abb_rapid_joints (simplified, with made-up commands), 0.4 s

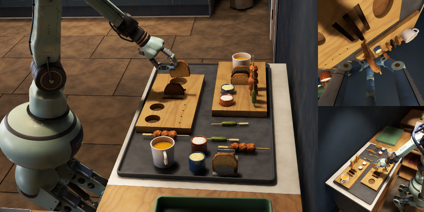R joints -31 -5 135 84 -20 -90, 418 173 976, 69 9 -72, 63 42 66, 11, tips 0 -12 145, 16 9 146, -9 3 145. Torso joints 179. Base. Camera 717 -1623 1837, -18 85 -50, 98 16 -7
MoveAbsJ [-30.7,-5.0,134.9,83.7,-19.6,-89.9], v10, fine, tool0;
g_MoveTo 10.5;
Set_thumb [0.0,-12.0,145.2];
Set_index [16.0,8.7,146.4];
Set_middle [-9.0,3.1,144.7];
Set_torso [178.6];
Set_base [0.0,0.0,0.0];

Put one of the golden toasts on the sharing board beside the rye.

MoveAbsJ [-37.6,3.7,132.0,94.4,-23.4,-96.8], v200, fine, tool0;
g_MoveTo 0.0;
Set_thumb [0.0,-8.8,143.3];
Set_index [7.8,3.9,142.7];
Set_middle [-4.1,3.9,143.1];
Set_base [-0.2,0.0,0.0];
